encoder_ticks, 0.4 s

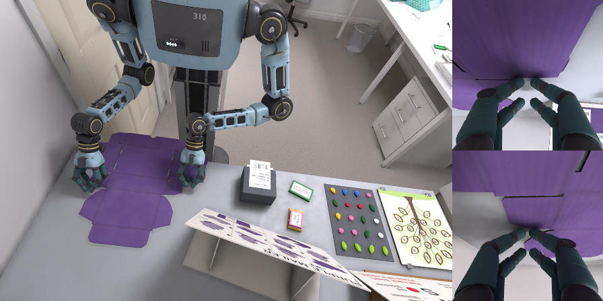R joints -15 -6 13 113 6 -64 -105, 448 -289 806, 56 -1 -83, 1 100 0, 4, tips 18 -10 131, 19 10 131, -19 10 131, -19 -10 132. L joints 11 24 -65 111 -10 -79 -22, 387 46 806, 56 -1 -83, 2 100 -1, 8, tips 18 12 131, 19 -13 131, -19 -12 131, -19 12 131. Torso joints 763. Base. Camera 792 129 1582, -59 4 -81, -8 99 10
1881,1977,2195,3329,2114,1324,852,4,18,-10,131,19,10,131,-19,10,131,-19,-10,132,2178,2323,1312,3308,1929,1147,1796,8,18,12,131,19,-13,131,-19,-12,131,-19,12,131,763,0,0,2048

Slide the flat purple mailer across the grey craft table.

1874,1981,2193,3332,2120,1326,845,5,18,-10,131,19,11,131,-19,10,131,-19,-10,132,2170,2321,1307,3314,1917,1132,1805,7,18,12,131,19,-12,131,-19,-12,131,-19,12,131,763,0,0,2048
